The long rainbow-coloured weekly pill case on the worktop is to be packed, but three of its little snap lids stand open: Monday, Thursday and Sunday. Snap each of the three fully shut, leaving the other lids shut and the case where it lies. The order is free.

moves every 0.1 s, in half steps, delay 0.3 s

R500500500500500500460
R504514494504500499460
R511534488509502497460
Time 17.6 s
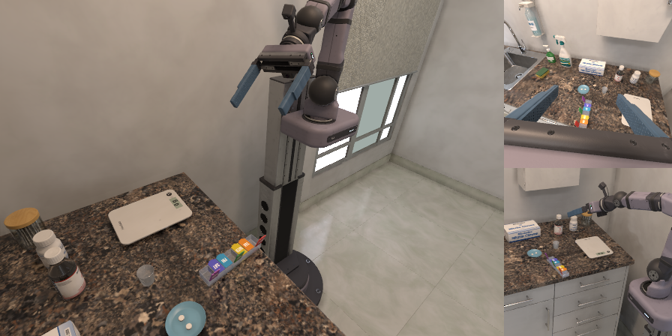C533 R503553397453557433424513564128e575499509

R516558480515502493460
R523578473518502492460
R526592472519504494460
R528600471518504496461
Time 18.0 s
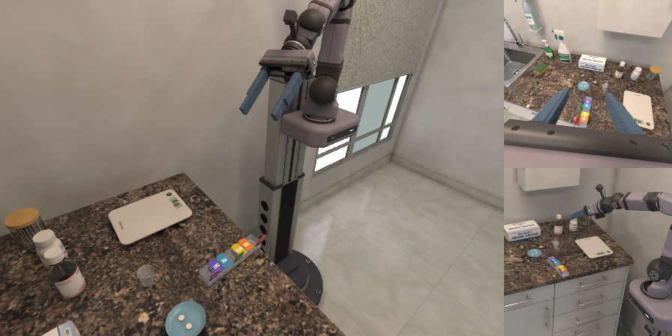C533 R505558395453561436425511565065e574498507

R529604473517504494500
R528604476515502493500
R526604477513502494500
R524604477511502494500
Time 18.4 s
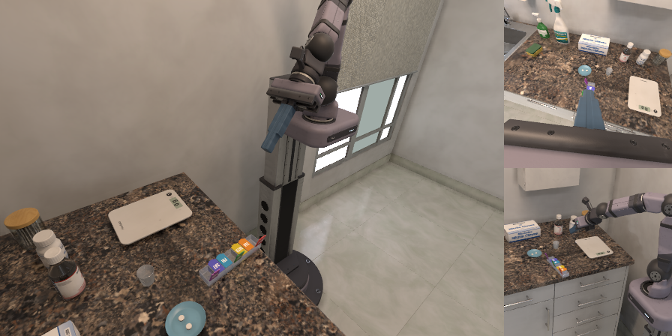C533 R510579389455572447427505568000e567498494

R521604476511500494500
R517604475510500492500
R513596477508500493500
R509586478506500494500
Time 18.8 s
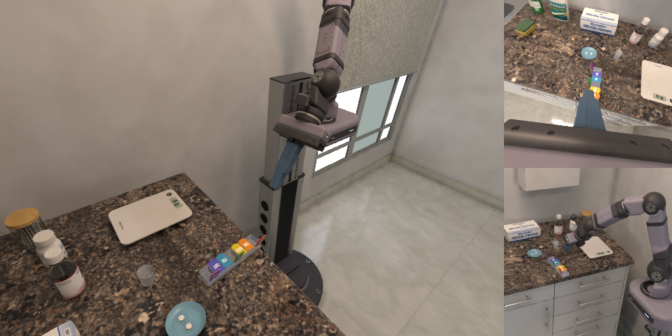C533 R516602383457578455429501570000e563501476

R506568481504500494500
R502552487505500496500
R499530492
R501512496
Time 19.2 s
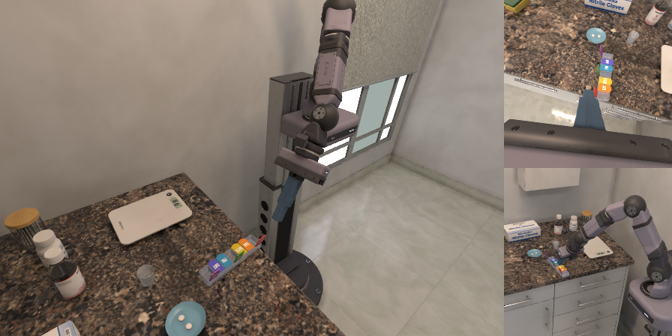C533 R518623378461583461429500570000e559508459

hold
hold
R497502499
R489520493
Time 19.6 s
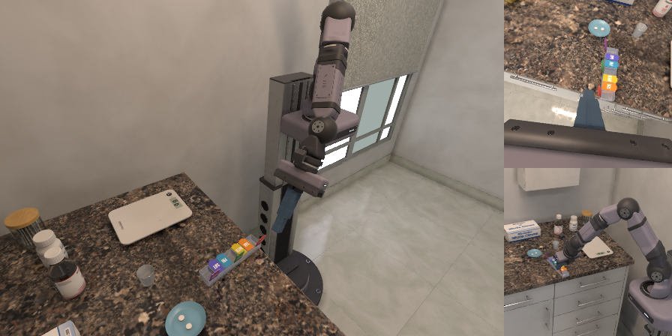C533 R518629376462584462429500570000e558513453

R480540486501502497500
R473548484501506497500
R470544487502506499500
R473518503
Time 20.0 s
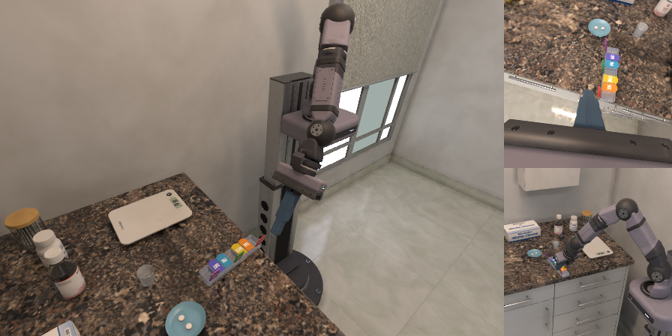C533 R517632375462585462429500570000e557514452

R476494517500502500500
R477484525
R475488527500504500500
R473496526502504499500
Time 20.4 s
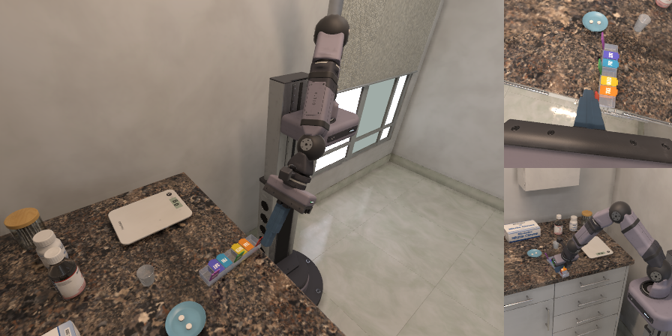C533 R511639374462585465431499572000e553520446

R473506526501504497500
R476512523501506497500
R480518522
R486522515504504499500
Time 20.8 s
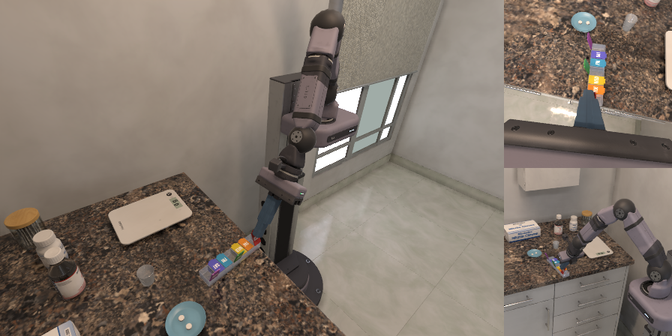C533 R505637380461586466433500574000e551517449

R492524509
R497522503502504499500
R498518501
R500512500
